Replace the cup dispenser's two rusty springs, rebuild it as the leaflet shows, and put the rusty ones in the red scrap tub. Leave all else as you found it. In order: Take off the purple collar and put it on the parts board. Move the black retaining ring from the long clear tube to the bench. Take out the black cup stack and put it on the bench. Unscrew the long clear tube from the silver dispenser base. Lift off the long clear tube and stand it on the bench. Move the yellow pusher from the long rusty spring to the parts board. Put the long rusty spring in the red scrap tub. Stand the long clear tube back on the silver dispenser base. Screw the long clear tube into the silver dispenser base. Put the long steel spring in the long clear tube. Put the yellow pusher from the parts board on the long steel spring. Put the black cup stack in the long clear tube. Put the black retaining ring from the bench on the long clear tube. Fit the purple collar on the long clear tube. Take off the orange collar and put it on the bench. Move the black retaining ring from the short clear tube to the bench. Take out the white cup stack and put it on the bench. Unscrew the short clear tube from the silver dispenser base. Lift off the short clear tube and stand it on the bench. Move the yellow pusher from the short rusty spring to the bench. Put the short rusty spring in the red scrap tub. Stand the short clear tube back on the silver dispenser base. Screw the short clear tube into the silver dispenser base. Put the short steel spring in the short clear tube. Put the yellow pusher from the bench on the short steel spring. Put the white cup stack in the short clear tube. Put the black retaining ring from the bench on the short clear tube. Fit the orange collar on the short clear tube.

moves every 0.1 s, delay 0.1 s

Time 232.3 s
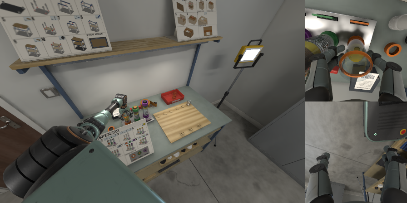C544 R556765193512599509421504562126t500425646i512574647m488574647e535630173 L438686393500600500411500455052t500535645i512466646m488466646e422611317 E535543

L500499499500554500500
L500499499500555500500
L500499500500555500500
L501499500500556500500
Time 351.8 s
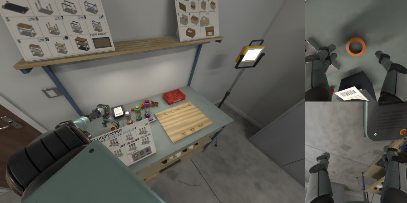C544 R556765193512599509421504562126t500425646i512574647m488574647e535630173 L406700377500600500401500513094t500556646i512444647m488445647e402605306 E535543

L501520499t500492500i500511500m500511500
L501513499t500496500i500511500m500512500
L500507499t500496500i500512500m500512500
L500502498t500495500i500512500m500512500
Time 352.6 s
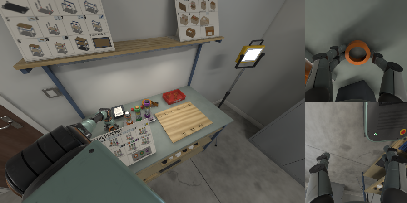C544 R556765193512599509421504562126t500425646i512574647m488574647e535630173 L406708377500600500401500513053t500539646i512469647m488469647e409610308 E535543

Lt500487497i500514496m500515496
L501498500t500477493i500522493m500523493
L500491500t500473492i500522493m500523493
L501481499t500471492i500522494m500523493
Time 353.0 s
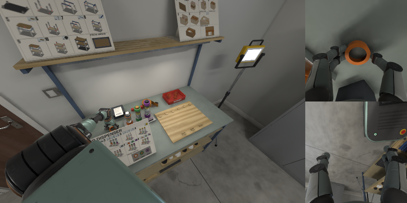C544 R556765193512599509421504562126t500425646i512574647m488574647e535630173 L406708377500600500401500513050t500538645i512471646m488471646e409610308 E535543

L504468500501501501500
L510458501
L517451502500501502500
L523447504500502503500
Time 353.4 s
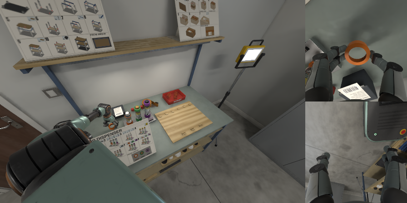C544 R556765193512599509421504562126t500425646i512574647m488574647e536630173 L409694378498600501401498513050t500538645i512471646m488471646e400604306 E535543

L528448507500503504500
L531449510500503504500
L535453513500503504500
L537457515501503504500
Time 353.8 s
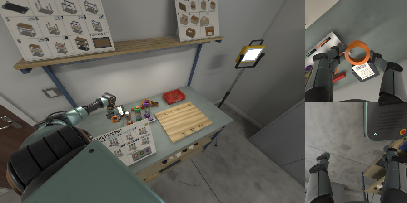C544 R556765193512599509421504562126t500425646i512574647m488574647e535630173 L420672381492600502402492517050t500538645i512471646m488471646e395594309 E535543

L541463517501503505500
L541471519500503505500
L540485520500502504500
L534499517500502503500
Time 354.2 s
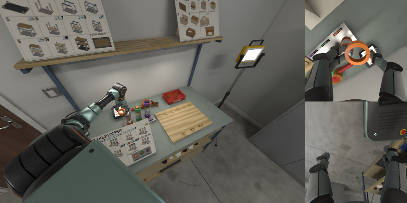C544 R556765193512599509421504562126t500425646i512574647m488574647e535630173 L437658389486599503403485522050t500538645i512471646m488471646e407602315 E535543

L521510509
L509513503
L501508499
L499501499
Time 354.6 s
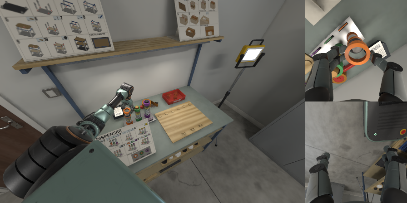C544 R556765193512599509421504562126t500425646i512574647m488574647e535630173 L444662393484599503404483523050t500538645i512471646m488471646e421609318 E535543

hold
hold
L502505498
L502511497
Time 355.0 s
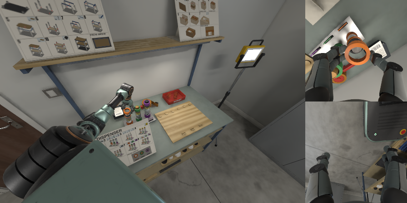C544 R556765193512599509421504562126t500425646i512574647m488574647e535630173 L444663393484599503404483523050t500538645i512471646m488471646e422610318 E535543

L501512497500500499500
L501510498
L500508498
L499505499
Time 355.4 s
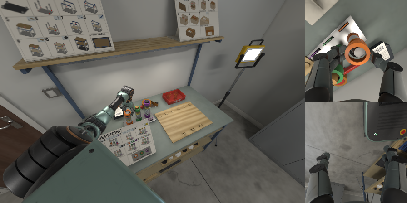C544 R556765193512599509421504562126t500425646i512574647m488574647e535630173 L445668393485599503404484523050t500538645i512471646m488471646e423611317 E535543

L497502500
L496500500
L496500499500500498500
L498500499499500495500
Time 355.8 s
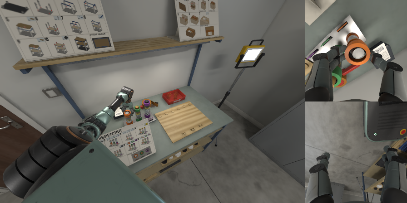C544 R556765193512599509421504562126t500425646i512574647m488574647e535630173 L444670393485599503404485523050t500538645i512471646m488471646e423611317 E535543

L499500499499500495500
L501500499500500497500
L502501498500500498500
L503501498
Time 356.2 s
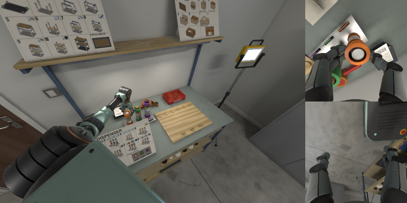C544 R556765193512599509421504562126t500425646i512574647m488574647e535630173 L444670393491600502403490523050t500538645i512471646m488471646e421610317 E535543

L502501498
L501501499
L499500499
L497499499
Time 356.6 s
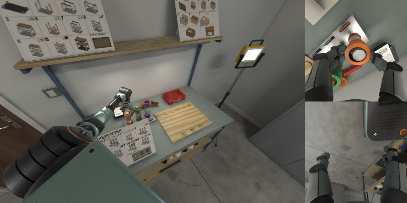C544 R556765193512599509421504562126t500425646i512574647m488574647e535630173 L444671393491600502403491523050t500538645i512471646m488471646e422610317 E535543

L497499499500500498500
L498500499499500497500
L498500499499500496500
L499500499499500496500
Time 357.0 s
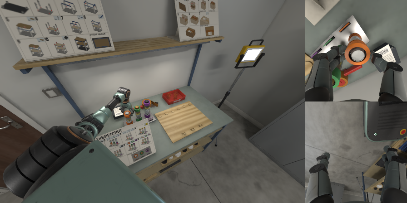C544 R556765193512599509421504562126t500425646i512574647m488574647e535630173 L443672393495600501403495523050t500538645i512471646m488471646e420610317 E535543

L500501499499500496500
hold
hold
hold
